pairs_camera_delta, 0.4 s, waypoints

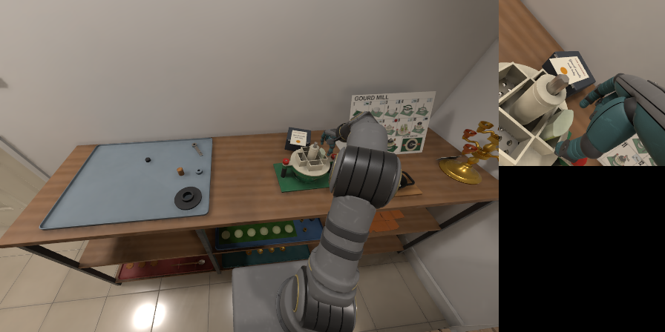R 309 -74 745, 1 66 75, -12 -75 65, 35, tips 12 6 104, 12 72 105, 6 36 62. Base. Head -6 47. Camera 661, 0 -68 -73

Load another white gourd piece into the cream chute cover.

position x=+127 y=-18 z=+5 rotation rx=+2.2 ry=+20.0 rz=-17.3 grip=+1 thumb thumb_x=+0 thumb_y=+0 thumb_z=+0 index index_x=+0 index_y=+0 index_z=+0 middle middle_x=+0 middle_y=+0 middle_z=-1 | head pan=-0.1 tilt=+0.0
